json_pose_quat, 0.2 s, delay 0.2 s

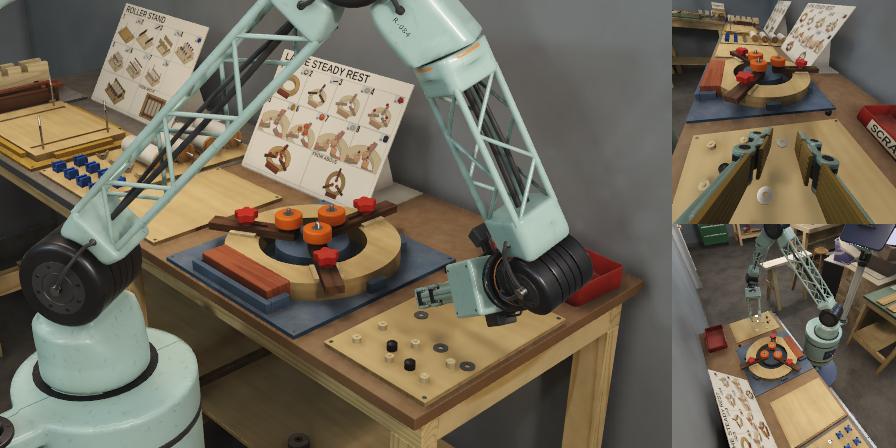R -283 -465 74, 79 -28 -54, -34 -94 0, 39. Camera -1154 538 827, 67 -60 -43, -67 -74 -1
{"arm": {"position": [-0.283, -0.465, 0.074], "rotation": [0.081, 0.864, -0.152, 0.472], "gripper": 0.039}}

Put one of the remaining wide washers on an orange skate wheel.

{"arm": {"position": [-0.240, -0.480, 0.049], "rotation": [0.081, 0.865, -0.152, 0.472]}}
